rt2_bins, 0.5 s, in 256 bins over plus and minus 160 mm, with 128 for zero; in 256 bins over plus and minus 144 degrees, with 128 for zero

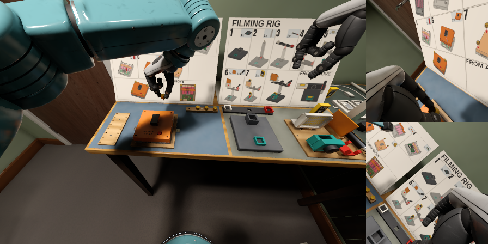R 478 -332 217, 0 0 -100, 100 0 0, 16, tips 15 25 125, 15 69 126, 6 43 74. L 594 3 99, 1 0 -100, -43 -90 0, 4, tips 15 -33 125, 16 -59 126, 7 -45 62. Base. Head -9 49. Camera 249 -12 344, 65 -10 -75, -16 -99 0

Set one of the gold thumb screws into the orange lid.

0 128 128 128 128 128 128 211 128 128 128 128 128 128 128 128 128 122 178 108 128 128 154 255 128 128 128 128 128 128 128 128 128 128 128 128 128 128
